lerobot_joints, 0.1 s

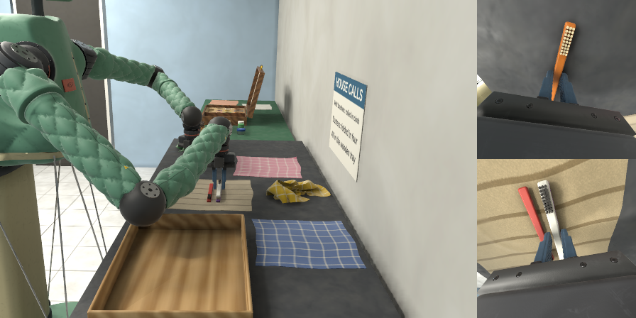R joints 51 26 -68 109 56 -107 162, 654 1 883, 0 -7 -100, 100 1 0, 19. L joints 61 68 -87 131 65 -79 -50, 522 311 865, 0 1 -100, 91 -42 0, 14. Torso joints 753. Base. Camera 720 -1458 1431, 0 96 -29, 100 0 2
{"right_j1.pos": 51.3, "right_j2.pos": 25.8, "right_j3.pos": -67.6, "right_j4.pos": 109.5, "right_j5.pos": 56.3, "right_j6.pos": -106.8, "right_j7.pos": 162.1, "right_grip.pos": 18, "left_j1.pos": 60.8, "left_j2.pos": 68.5, "left_j3.pos": -87.4, "left_j4.pos": 130.9, "left_j5.pos": 64.9, "left_j6.pos": -78.9, "left_j7.pos": -50.3, "left_grip.pos": 13, "t1.pos": 753.2, "forward.pos": 0.0, "left.pos": 0.0, "turn_left.pos": 0.0}

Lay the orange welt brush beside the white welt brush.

{"right_j1.pos": 51.3, "right_j2.pos": 25.7, "right_j3.pos": -67.7, "right_j4.pos": 109.4, "right_j5.pos": 56.3, "right_j6.pos": -106.8, "right_j7.pos": 162.1, "right_grip.pos": 20, "left_j1.pos": 60.8, "left_j2.pos": 68.5, "left_j3.pos": -87.4, "left_j4.pos": 130.8, "left_j5.pos": 65.0, "left_j6.pos": -78.9, "left_j7.pos": -50.4, "left_grip.pos": 7, "t1.pos": 753.2, "forward.pos": 0.0, "left.pos": 0.0, "turn_left.pos": 0.0}
